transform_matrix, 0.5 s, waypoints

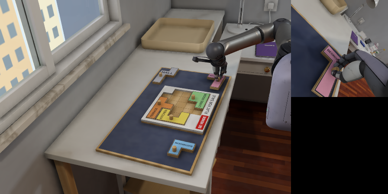R 343 -370 47, 0 0 -100, -17 -99 0, 7, tips 13 30 104, 19 49 104, 5 51 105, -8 31 52. Base. Camera 152 914 786, 33 -77 -54, -93 -35 -7
matrix: 0.985 -0.170 0.002 0.343 -0.170 -0.985 0.004 -0.370 0.002 -0.004 -1.000 0.047; gripper: 0.007; thumb: 0.013 0.030 0.104; index: 0.019 0.049 0.104; middle: 0.005 0.051 0.105; ring: -0.008 0.031 0.052
base: 0.000 0.000 0.000

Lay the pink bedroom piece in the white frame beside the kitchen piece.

matrix: 0.938 0.345 0.027 0.369 0.345 -0.939 -0.005 -0.287 0.024 0.014 -1.000 0.089; gripper: 0.000; thumb: 0.014 0.043 0.100; index: 0.018 0.044 0.102; middle: 0.005 0.044 0.102
